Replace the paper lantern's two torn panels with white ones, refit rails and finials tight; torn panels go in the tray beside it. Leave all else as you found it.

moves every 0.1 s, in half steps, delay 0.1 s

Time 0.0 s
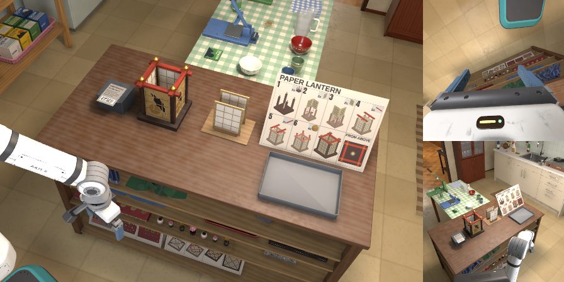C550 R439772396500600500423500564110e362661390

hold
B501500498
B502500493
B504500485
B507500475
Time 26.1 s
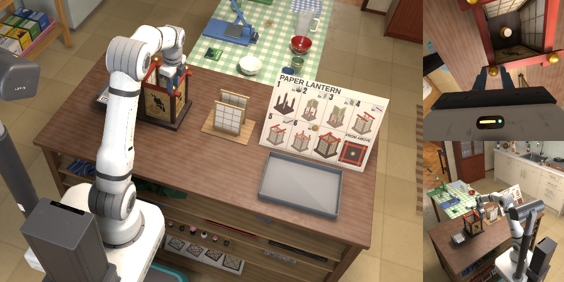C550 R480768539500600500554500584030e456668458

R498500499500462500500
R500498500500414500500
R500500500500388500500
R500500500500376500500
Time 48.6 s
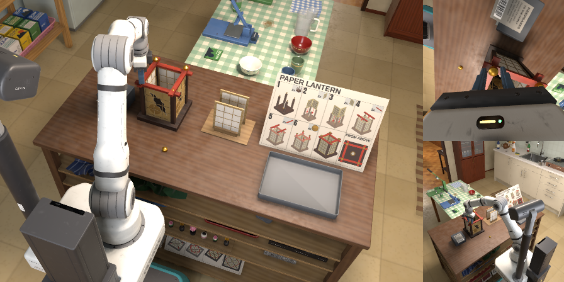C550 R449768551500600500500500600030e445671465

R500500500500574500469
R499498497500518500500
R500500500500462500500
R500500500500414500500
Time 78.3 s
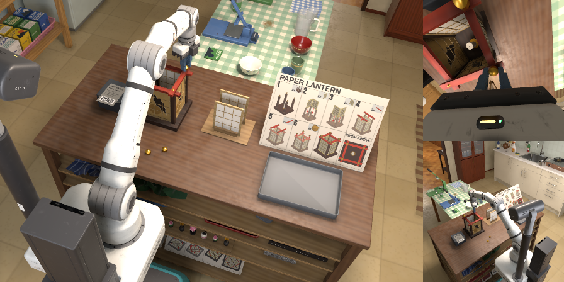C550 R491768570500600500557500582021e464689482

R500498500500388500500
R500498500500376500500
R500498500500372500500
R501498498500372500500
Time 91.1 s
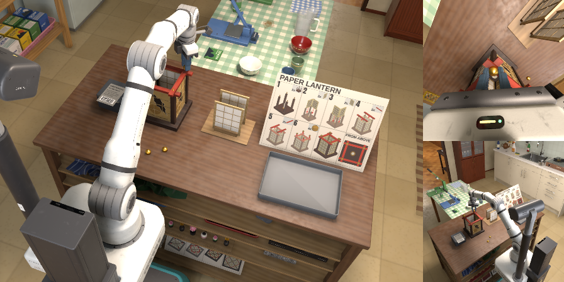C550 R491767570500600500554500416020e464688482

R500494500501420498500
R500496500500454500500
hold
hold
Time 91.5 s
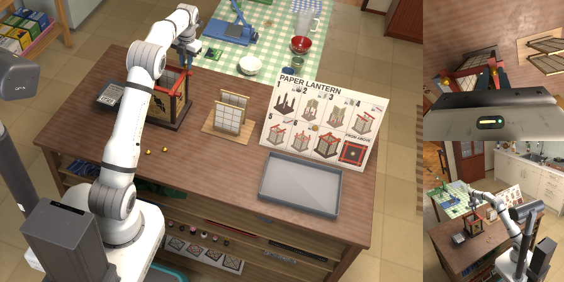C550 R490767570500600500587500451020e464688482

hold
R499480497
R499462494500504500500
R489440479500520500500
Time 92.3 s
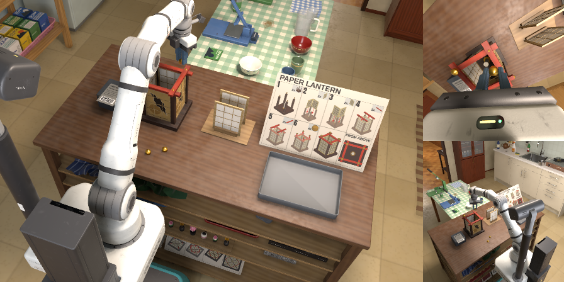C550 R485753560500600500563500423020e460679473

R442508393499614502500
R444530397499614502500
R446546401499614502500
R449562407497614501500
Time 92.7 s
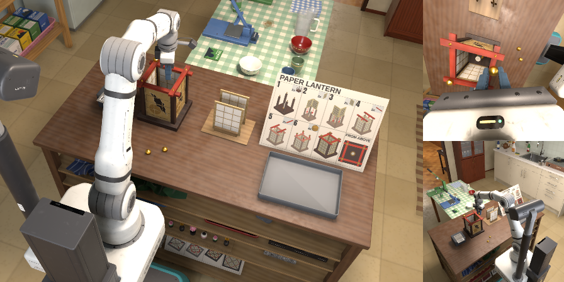C550 R474755539500600501489501401020e453666454

R454576415497614501500
R461588426499614502500
R466596434500614500500
R470604446500614500500
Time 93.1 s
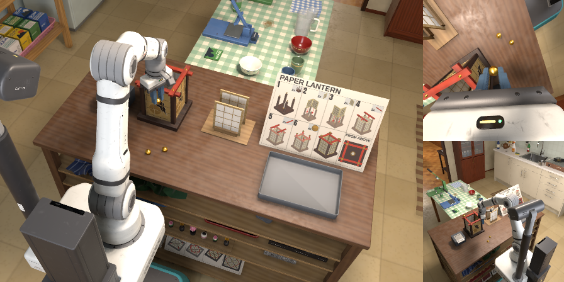C550 R465771522500600500421500438020e450661445

R475610456500614500500
R482616468499610502500
R487620475500600500500
R492616483500568500500
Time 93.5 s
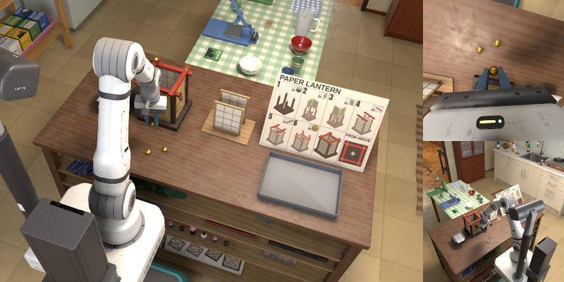C550 R461794514500600499401500511020e450664451

R495608490502536501500
R499586494
R498564499
R500540500
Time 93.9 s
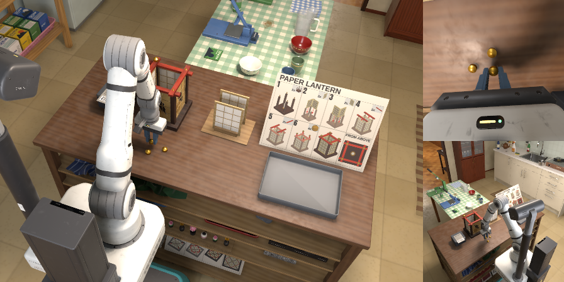C550 R460815512500600500406500535020e452673466

R500522500
R500510500
R500502500
hold
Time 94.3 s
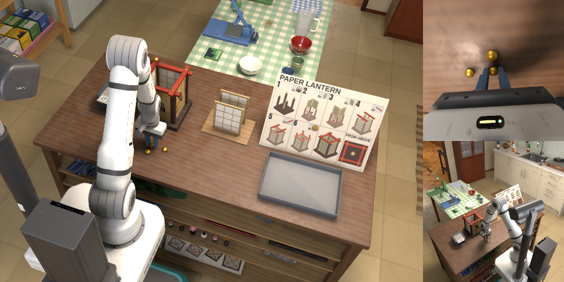C550 R460819512500600500406500534020e453676471

hold
R500500500500500500520
hold
hold
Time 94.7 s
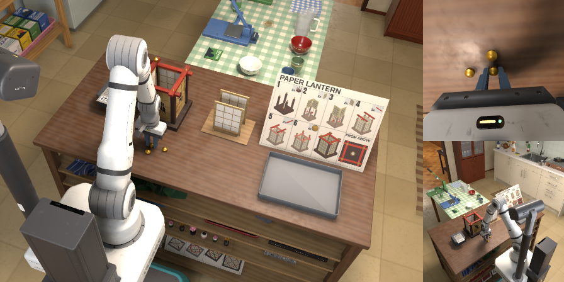C550 R460819512500600500406500534025e453676471

R500500500
hold
hold
R500490500
R500474500
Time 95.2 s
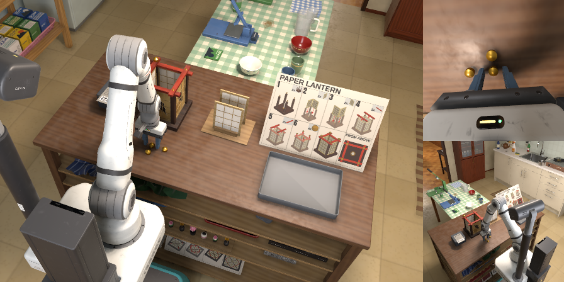C550 R460819512500600500406500534040e453676471

R500448500500508500500
R499420502500520500500
R500396507500544500500
R499382516500574500500
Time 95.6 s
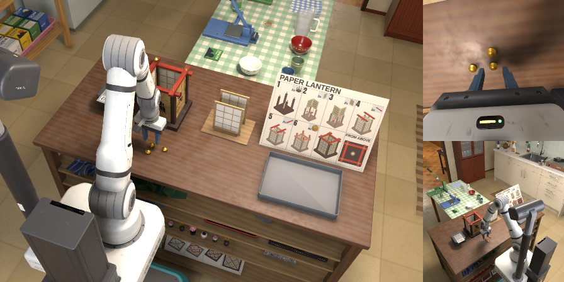C550 R460810512500600500408500540040e451671464

R500378526500596500500
R500378538498604499500
R502382550497606501500
R500388564499606502500
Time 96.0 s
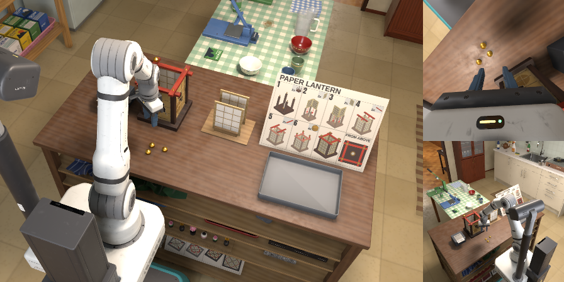C550 R460785517500600500447500585040e448663449

R500396575500606500500
R500404587500606500500
R501414597500608500500
R502426607500608500500
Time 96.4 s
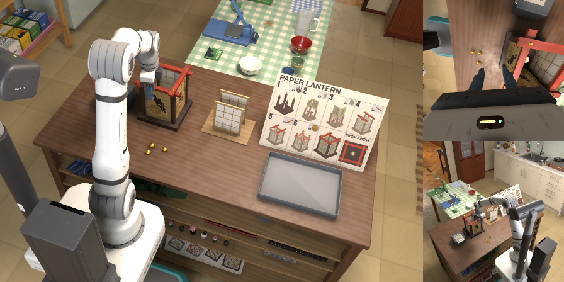C550 R460763531500600500518500598040e448662448

R501438616500606500500
R499452622500606500500
R501468628500602500500
R501484630500594500500
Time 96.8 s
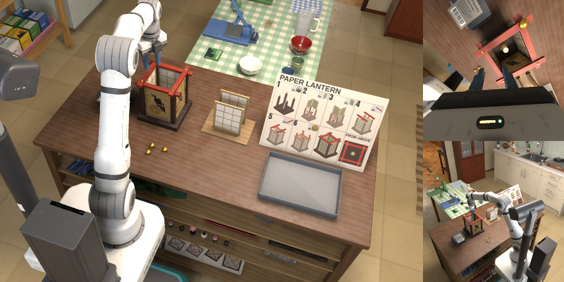C550 R460750553500600499580501560040e449670463

R500506620503570499500
R500528599503540499500
R499544566
R499552535500504500500
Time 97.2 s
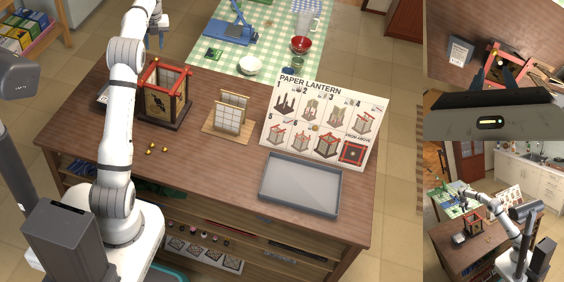C550 R460749576500600499599500513040e450687483

R500546512
R499530502
R500516500
hold
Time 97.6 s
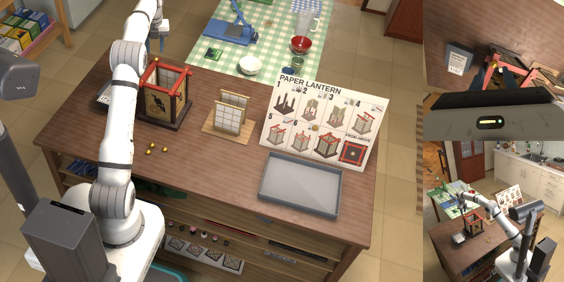C550 R460758581500600499599500512040e450692488

hold
hold
R503514499
R503530499
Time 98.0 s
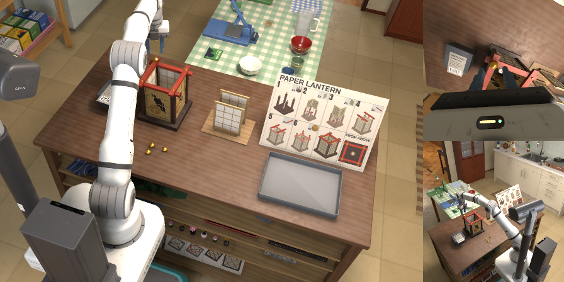C550 R460759581500600499599500512040e450692488

R503540499
R502540501
R500530500
R500518500
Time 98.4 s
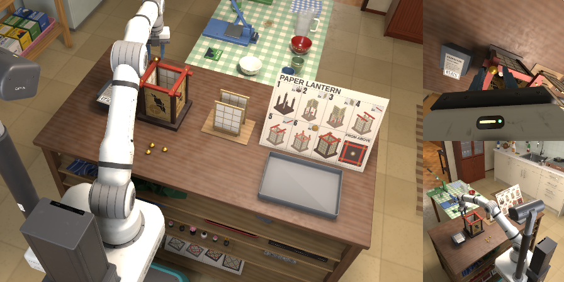C550 R460767581500600499599500512040e450693489

R500506500
hold
R500500500
R501500498500500500460
hold
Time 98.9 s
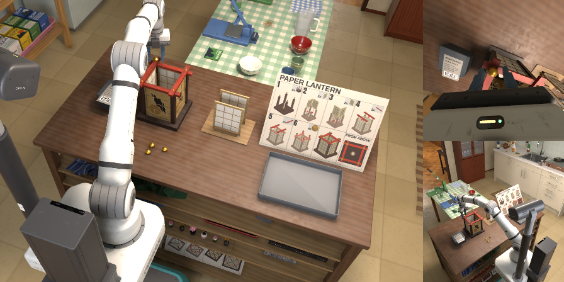C550 R460769581500600499599500512040e450694489

R500498500
hold
hold
hold
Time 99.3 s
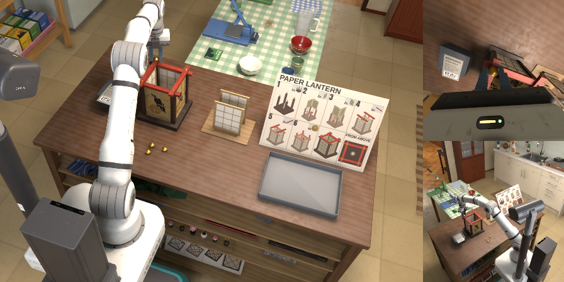C550 R460769581500600499599500512021e450694489

hold
hold
R501500498500472500500
R501500498500438500500
R501500498500406500500
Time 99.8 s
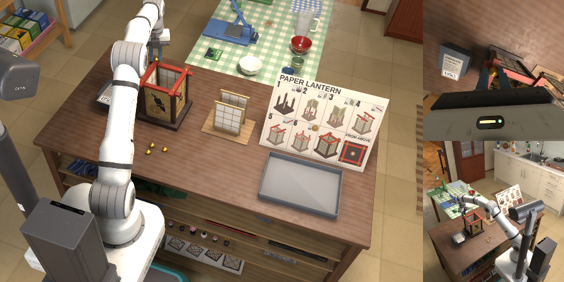C550 R460769581500600499598500518020e450694489

R501500498500386500500
R501500498500376500500
R501500498500372500500
R500500500500372500500
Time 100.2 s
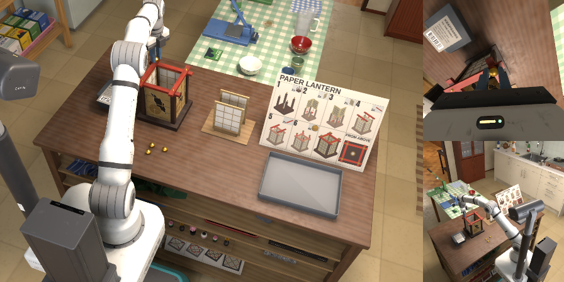C550 R460768581500600500561500579020e450694489

R500500500500374500500
R501500498500374500500
R501500498500374500500
R501500498500374500500
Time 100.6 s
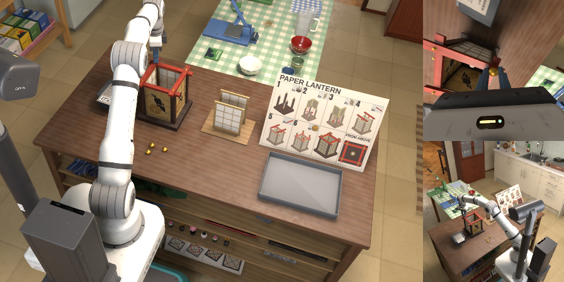C550 R460768581500600500477500597020e450693489

R501500498500374500500
R501500498500372500500
R501500498500372500500
R501500498500374500500
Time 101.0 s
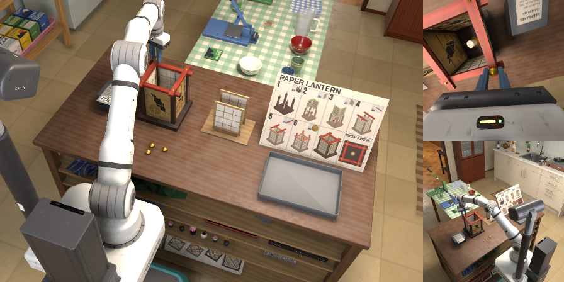C550 R460768581500600500410500544020e450693489

R501500498500374500500
R501500498500374500500
R501500498500372500500
R501500498500372500500
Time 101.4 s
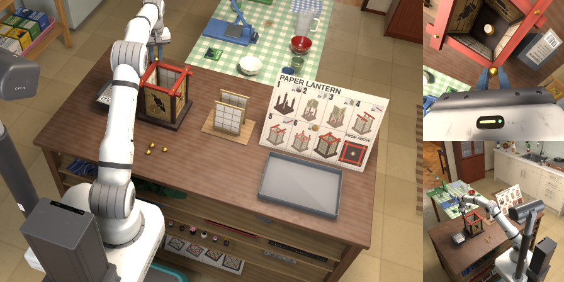C550 R460768581500600500409500458020e450693489

R501500498500374500500
R501500498500374500500
R501500498500374500500
R501500498500372500500
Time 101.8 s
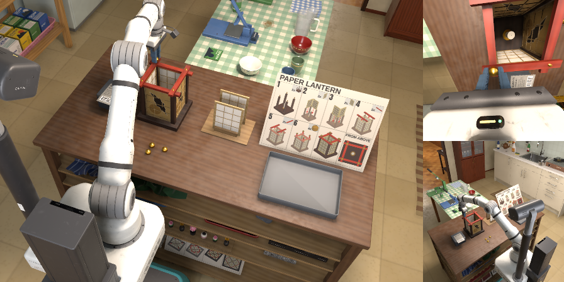C550 R460768581500600500475500403020e451693489

R501500498500372500500
R501500498500374500500
R501500498501378498500
R501500498501394498500
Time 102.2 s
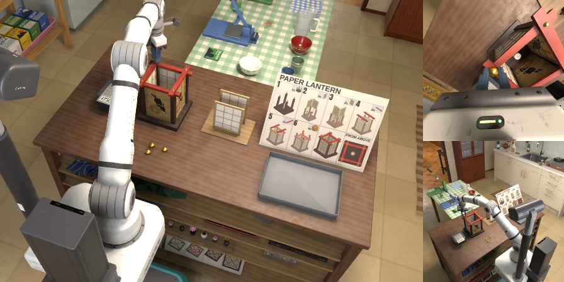C550 R460768581499600500559500420020e451694489

R501500498500416500500
R501500498500450500500
hold
hold
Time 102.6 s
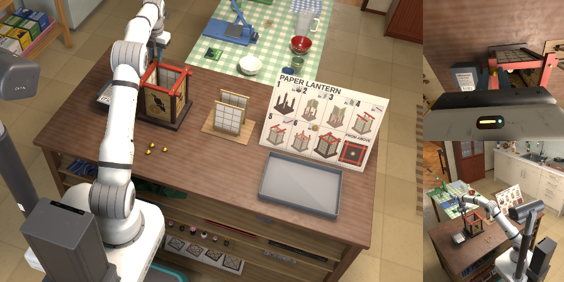C550 R460768581500600500594500467020e450693489

hold
R501500498500528500511
R501500498500560500500
R500500500500592500500
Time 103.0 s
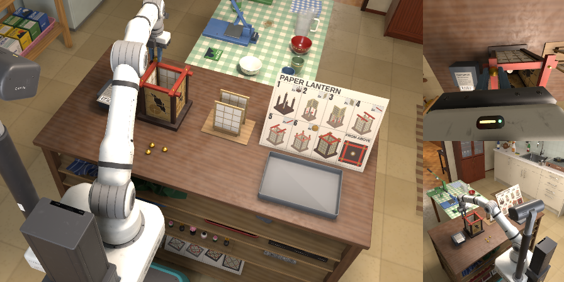C550 R460768581500600500593500463020e450693489

R500500500500614500500
R500498500500626500500
R500498500500628500500
R500498500500626500500
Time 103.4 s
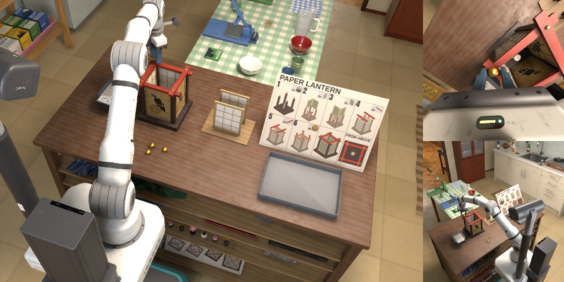C550 R460768581500600500544500410031e450693489

R500500500500626500500
R498500499500626500500
R499500497500626500500
R500500500500626500500
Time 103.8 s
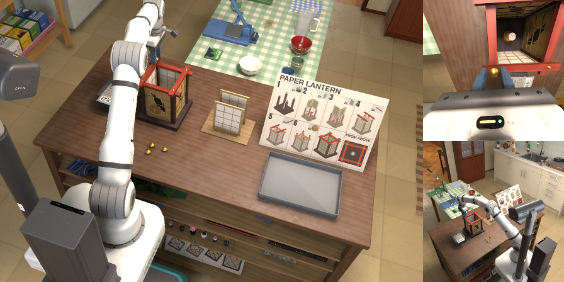C550 R460768581500600500459500409031e450693489

R500500500500628500500
R500500500500628500500
R501498498502626501500
R500498500502626501500
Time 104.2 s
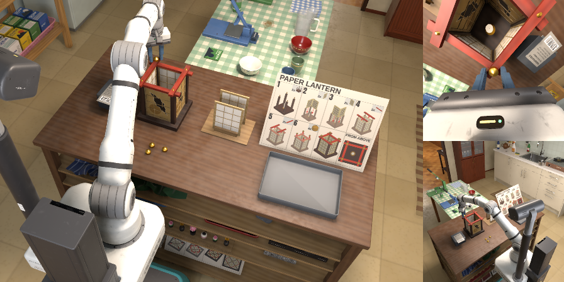C550 R460768581500600500403500475031e450694489

R500498500500626500500
R500500500500626500500
R500500500500626500500
R501500498500628500500
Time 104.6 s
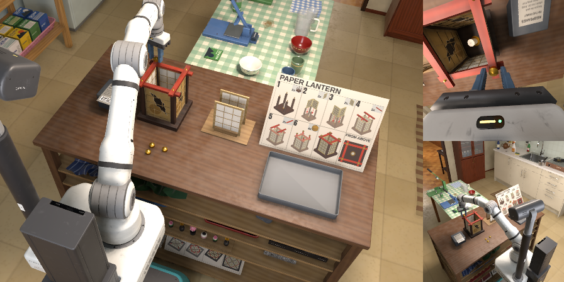C550 R460768581500600500419500558031e450693489

R500500500500628500500
R498500499502626501500
R498498499502622501500
R501498498500604500500
